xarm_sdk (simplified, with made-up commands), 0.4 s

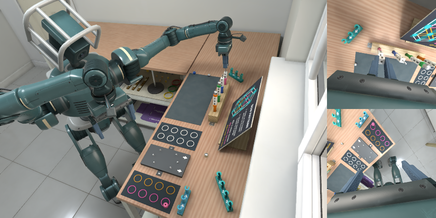R 416 -17 1100, 0 0 -100, 0 -100 0, 110. L 271 659 933, 14 -4 -99, 50 -86 10, 16. Base. Camera 955 -133 1638, -63 35 -69, 59 80 -13
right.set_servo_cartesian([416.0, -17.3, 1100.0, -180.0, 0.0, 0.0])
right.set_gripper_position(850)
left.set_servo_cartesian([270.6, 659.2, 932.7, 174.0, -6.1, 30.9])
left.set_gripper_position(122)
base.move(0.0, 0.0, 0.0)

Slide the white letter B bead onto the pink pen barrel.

right.set_servo_cartesian([416.1, -17.3, 1100.0, -180.0, 0.0, 0.0])
left.set_servo_cartesian([271.0, 659.2, 929.9, 174.8, -5.1, 30.8])
left.set_gripper_position(2)
base.move(-0.1, 0.0, 0.0)
